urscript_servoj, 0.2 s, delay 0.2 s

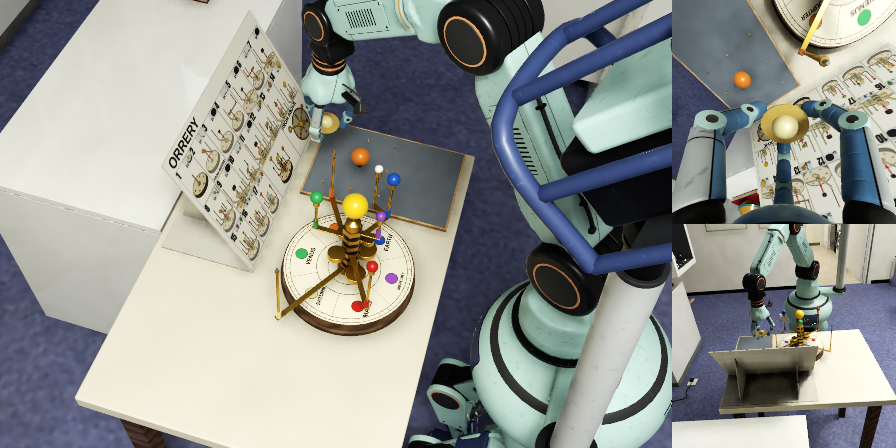R joints 25 27 95 5 52 -59, 463 -217 197, 0 0 -100, 85 53 1, 46, tips 0 -31 146, 27 15 146, -27 15 146. Torso joints 277. Base. Camera 113 698 1265, 19 -54 -82, -92 -38 4
servoj([0.4358, 0.4641, 1.6530, 0.0796, 0.9019, -1.0376])
rq_move(173)
set_thumb([0.000, -0.031, 0.146])
set_index([0.027, 0.015, 0.146])
set_middle([-0.027, 0.015, 0.146])
set_torso([0.277])
set_base([0.000, 0.000, 0.0000])

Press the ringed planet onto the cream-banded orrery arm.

servoj([0.3465, 0.3389, 1.7181, 0.0627, 0.9584, -0.9362])
rq_move(172)
set_index([0.027, 0.015, 0.147])
